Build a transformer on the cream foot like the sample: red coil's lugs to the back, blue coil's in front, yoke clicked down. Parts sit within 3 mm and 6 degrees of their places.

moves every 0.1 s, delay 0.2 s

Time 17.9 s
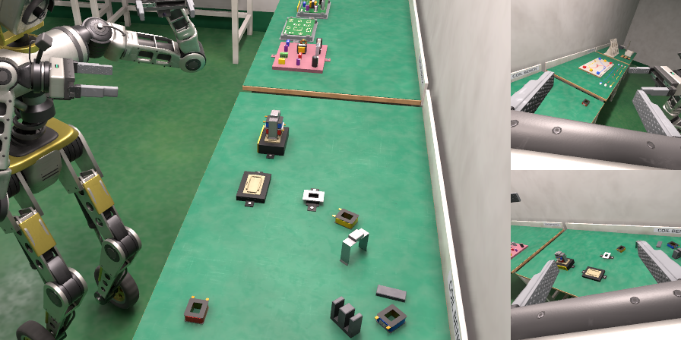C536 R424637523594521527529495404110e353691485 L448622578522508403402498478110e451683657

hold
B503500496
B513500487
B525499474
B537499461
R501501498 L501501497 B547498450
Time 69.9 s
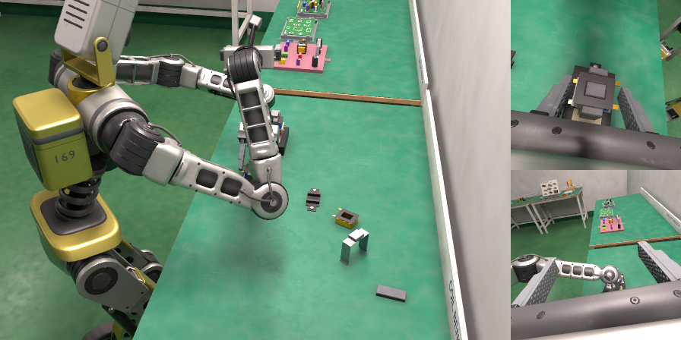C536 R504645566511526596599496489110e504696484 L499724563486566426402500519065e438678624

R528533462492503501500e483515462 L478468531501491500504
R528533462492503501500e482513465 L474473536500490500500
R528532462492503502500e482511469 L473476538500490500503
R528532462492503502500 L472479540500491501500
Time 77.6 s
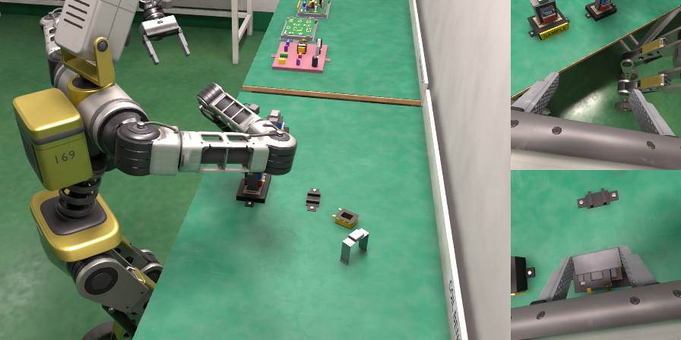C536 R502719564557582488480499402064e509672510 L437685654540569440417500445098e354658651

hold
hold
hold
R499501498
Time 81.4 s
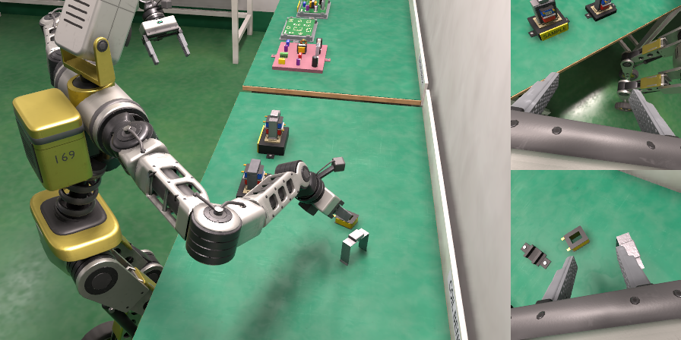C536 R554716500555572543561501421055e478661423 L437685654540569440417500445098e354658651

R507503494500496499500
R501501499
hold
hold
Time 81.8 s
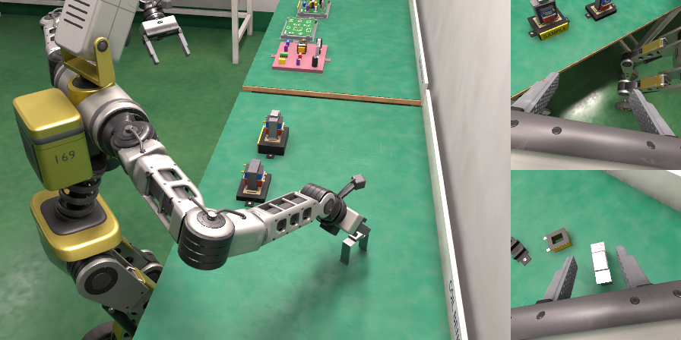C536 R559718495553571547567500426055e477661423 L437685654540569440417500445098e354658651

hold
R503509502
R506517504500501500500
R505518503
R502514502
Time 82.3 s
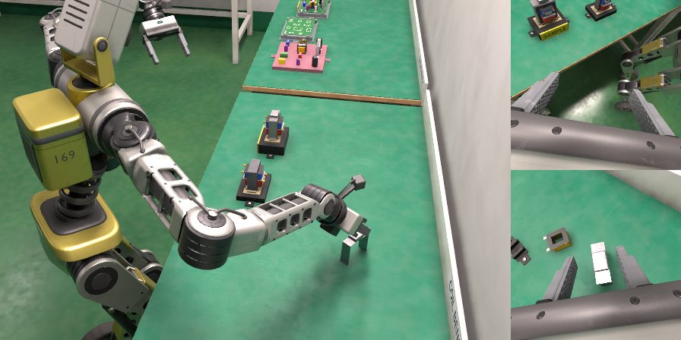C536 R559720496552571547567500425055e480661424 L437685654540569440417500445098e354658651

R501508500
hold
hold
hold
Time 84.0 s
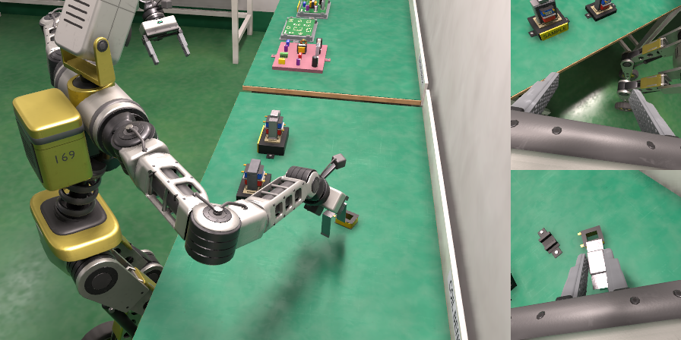C536 R543711516543571556579500439023e481660425 L437685654540569440417500445098e354658651

R465487538501489500500
R465487537501489500500
R464487537500489500500e519490519
R464488538500489500500e522487523
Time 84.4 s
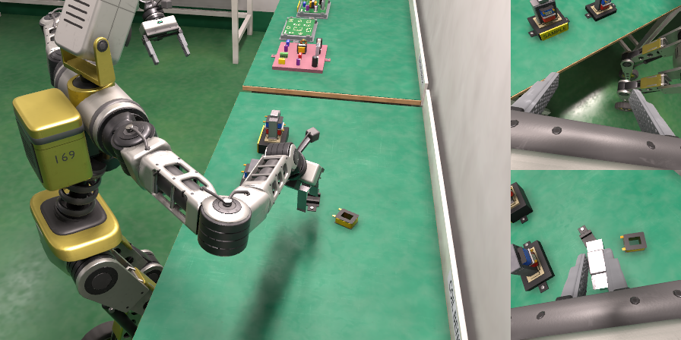C536 R528705533533571563588500453023e488658430 L437685654540569440417500445098e354658651

R464490538500489500500e524487527
R464491537500489500500e523489529
R464492537500489501500e523487534
R467496534500490501500e521489534
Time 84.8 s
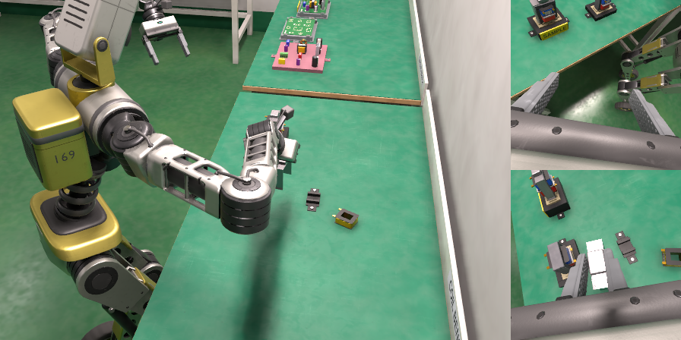C536 R512701550523571567595500468023e498652441 L437685654540569440417500445098e354658651

R473500529501491500500e516491530
R482504518501494500500e510497521
R492504507
R498503501
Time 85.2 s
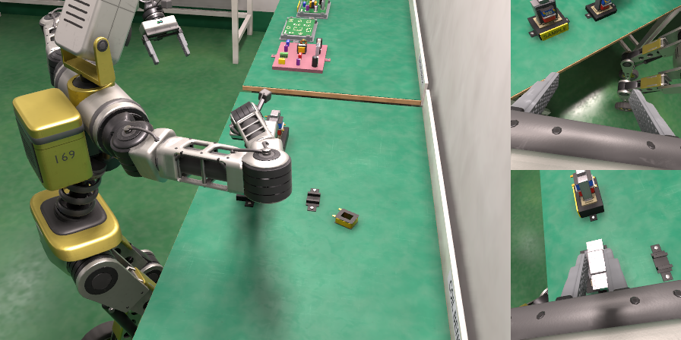C536 R502700561514571569598500480023e506648454 L437685654540569440417500445098e354659651

hold
R501501500
hold
hold
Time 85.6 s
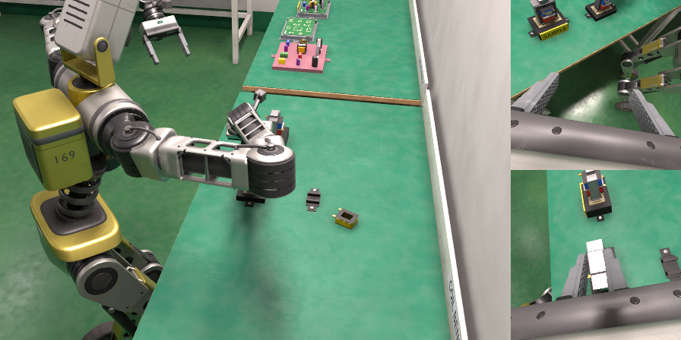C536 R501701562514571569598500481023e506649454 L437685654540569440417500445098e354658651

R499501504
R498502508
R498503508
R500503505
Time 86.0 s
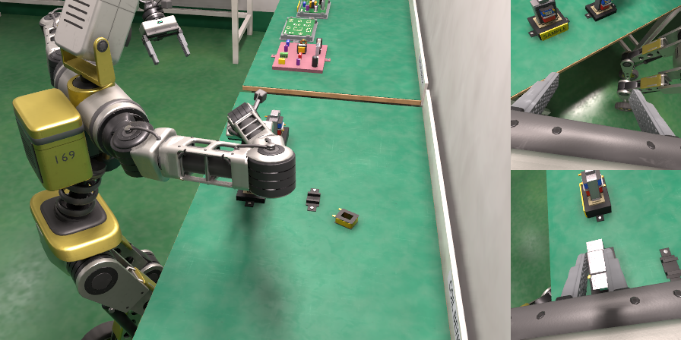C536 R500702564513571569598500481023e507649456 L437685654540569440417500445098e354658651

R500503502
R500504500
R500505500
R500505500
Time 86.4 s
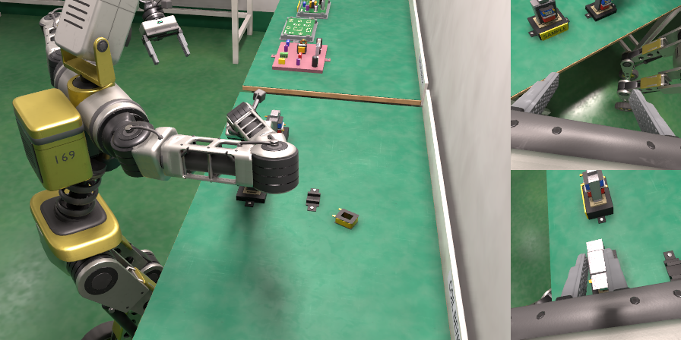C536 R500703565514571569598500481023e508650458 L437685654540569440417500445098e354658651

R500506500
R500508500
R500513500
R499517500
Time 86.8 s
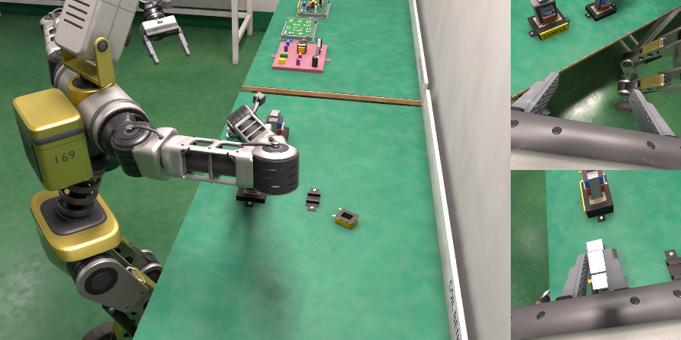C536 R500706565514571569598500480023e508651458 L437685654540569440417500445098e354658651

R500519500
R500519500
R500519500e502507503
R500518499
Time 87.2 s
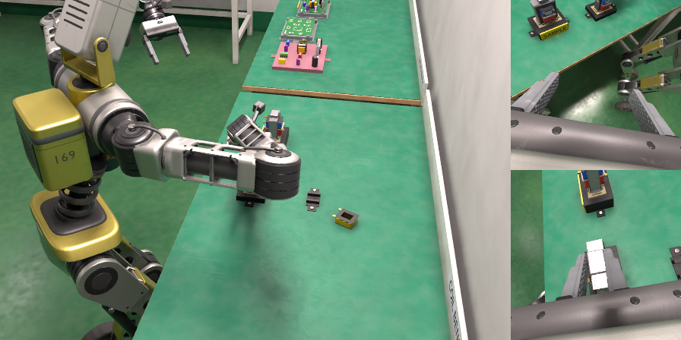C536 R500713565514571569598500481023e509656460 L437685654540569440417500445098e354658651

R500516499499501500500
R500515498497501500500
R500516497496501501500
R500521495495501502500
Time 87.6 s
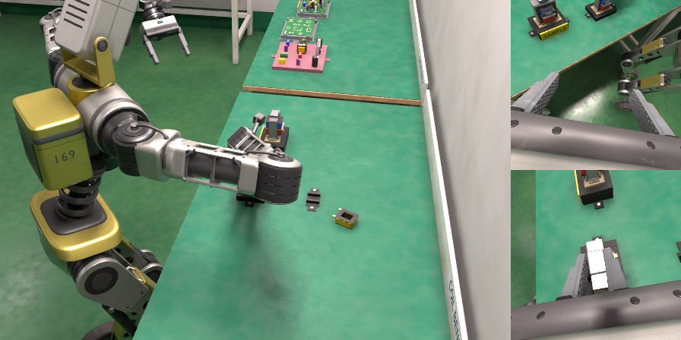C536 R500720565514571569598500480023e510659461 L437685654540569440417500445098e354658651

R500521496
hold
hold
R500513497497501502500
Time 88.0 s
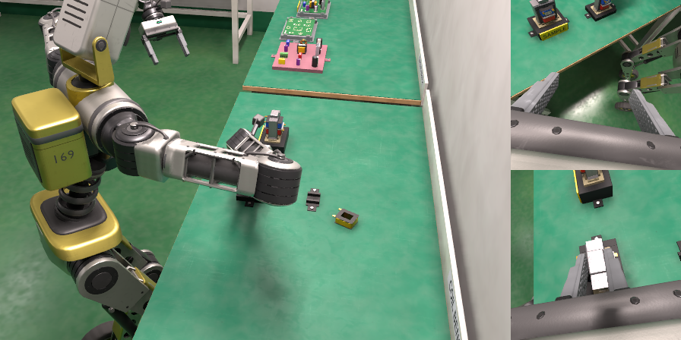C536 R500721565514571569598499480023e509660461 L437685654540569440417500445098e354658651

R500507498498501501500
R500503499499500501500
R500500500500500500500
R500498500
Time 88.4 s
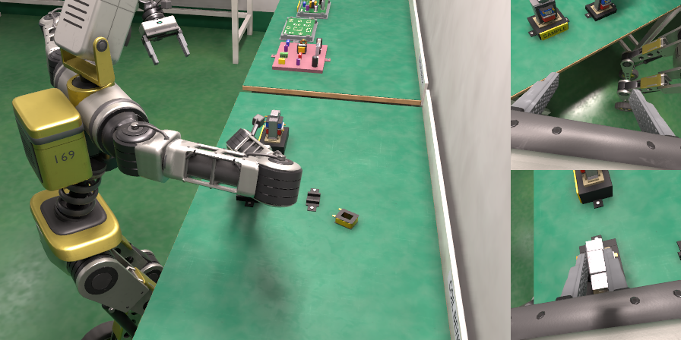C536 R500721565514571569598500480023e509660460 L437685654540569440417500445098e354658651

R500497500
hold
hold
R500498500
R500500500500500500514
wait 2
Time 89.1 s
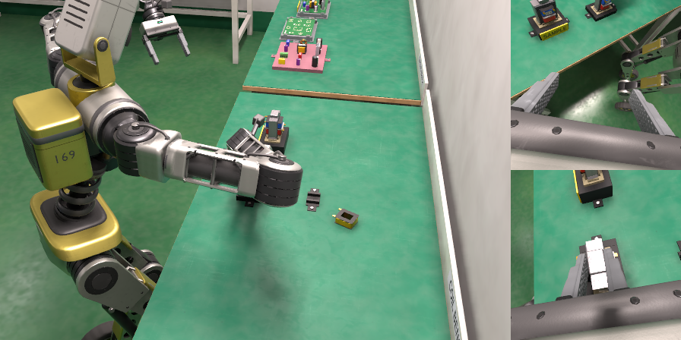C536 R500721565514571569598500480023e509660461 L438685654540569440417500445098e354658651

hold
R500499499500500500508
R501486497e499488496 Le500501500
R502472494500500500523e496479489
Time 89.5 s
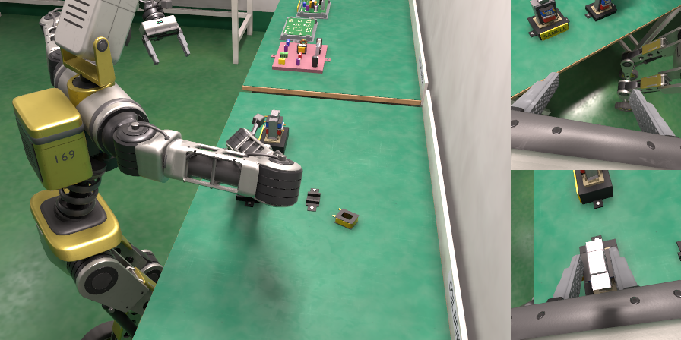C536 R500720565514571569598500480045e509660460 L437685654540569440417500445098e354658651

R504464486
R508462477500500500524
R511463471
R511466469500500500518
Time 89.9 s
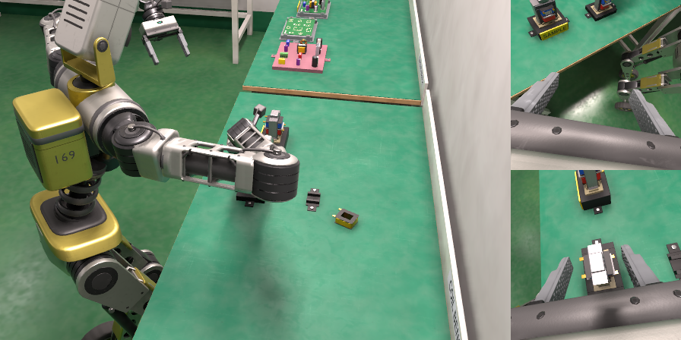C536 R502706559515571569598499480092e505651451 L437685654540569440417500445098e354659651

R511471471
R509477475
R505487485
R502496495
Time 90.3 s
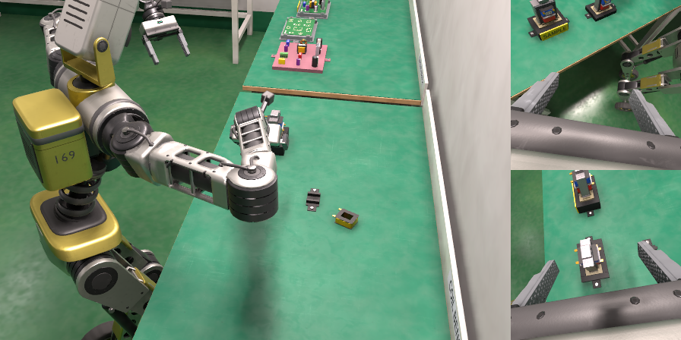C536 R506694548515570569598499480110e494652436 L437685654540569440417500445098e354659651

hold
hold
hold
hold
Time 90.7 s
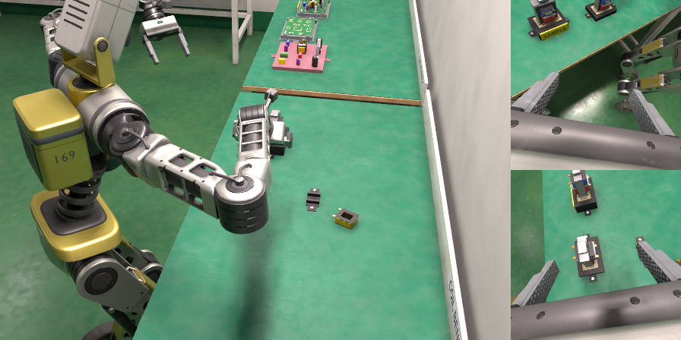C536 R507692545515571569598499480110e493652435 L437685654540569440417500445098e354659651

hold
hold
hold
hold
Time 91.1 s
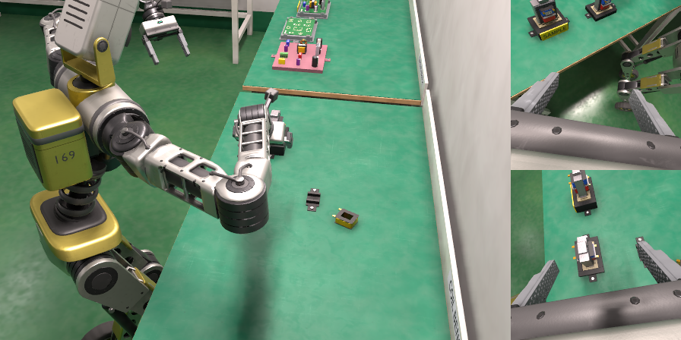C536 R507692545515571569598499480110e493652435 L437685654540569440417500445098e354659651

hold
hold
hold
hold
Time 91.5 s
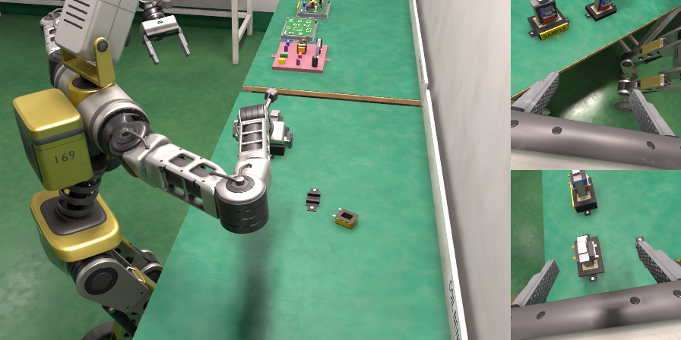C536 R507692545515571569598499480110e493652435 L437685654540569440417500445098e354659651

done
